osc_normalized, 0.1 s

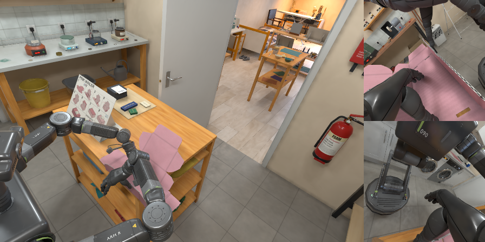R 385 -24 923, 3 3 -100, -85 53 -1, 96, tips 8 -11 122, 21 106 124, 4 106 125, -13 107 122, -28 104 102. L 539 38 865, 2 -3 -100, -1 100 -3, 96, tips 16 13 122, 21 -105 124, 5 -107 125, -13 -107 122, -28 -104 102. Base. Camera 98 -566 1807, 63 49 -60, 67 -73 11

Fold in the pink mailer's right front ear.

[-0.004, -0.013, 0.004, 0.000, 0.000, 0.000, -1.00, 0.007, 0.000, 0.000, 0.000, 0.000, 0.000, 0.000, 0.000, 0.000, 0.000, 0.000, 0.000, 0.000, 0.000, 0.000, -0.001, -0.002, 0.001, 0.000, 0.000, 0.000, -0.85, -0.008, -0.002, 0.000, 0.000, 0.000, 0.000, 0.000, 0.000, 0.000, 0.000, 0.000, 0.000, 0.000, 0.000, 0.000, -0.002, 0.000, 0.000]
